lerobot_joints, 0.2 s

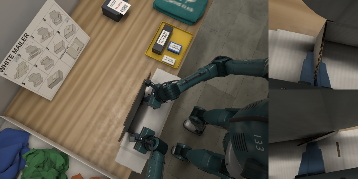R joints 30 11 -53 100 17 -85 51, 463 2 854, 41 19 -89, 11 -98 -16, 0. L joints 69 47 -112 114 22 -61 96, 438 187 818, 53 0 -85, 1 -100 1, 2. Torso joints 451. Base. Camera 424 206 1824, 12 -22 -97, -89 -45 -1
{"right_j1.pos": 29.6, "right_j2.pos": 11.4, "right_j3.pos": -52.5, "right_j4.pos": 99.6, "right_j5.pos": 17.4, "right_j6.pos": -84.9, "right_j7.pos": 51.3, "right_grip.pos": 0, "left_j1.pos": 68.9, "left_j2.pos": 46.9, "left_j3.pos": -112.4, "left_j4.pos": 114.3, "left_j5.pos": 22.4, "left_j6.pos": -61.4, "left_j7.pos": 95.8, "left_grip.pos": 2, "t1.pos": 451.0, "forward.pos": 0.0, "left.pos": 0.0, "turn_left.pos": 0.0}

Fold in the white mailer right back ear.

{"right_j1.pos": 29.8, "right_j2.pos": 11.0, "right_j3.pos": -52.5, "right_j4.pos": 98.7, "right_j5.pos": 17.0, "right_j6.pos": -84.6, "right_j7.pos": 51.5, "right_grip.pos": 0, "left_j1.pos": 68.0, "left_j2.pos": 46.6, "left_j3.pos": -112.7, "left_j4.pos": 113.2, "left_j5.pos": 21.5, "left_j6.pos": -61.0, "left_j7.pos": 96.4, "left_grip.pos": 1, "t1.pos": 450.4, "forward.pos": 0.2, "left.pos": 0.0, "turn_left.pos": 0.0}
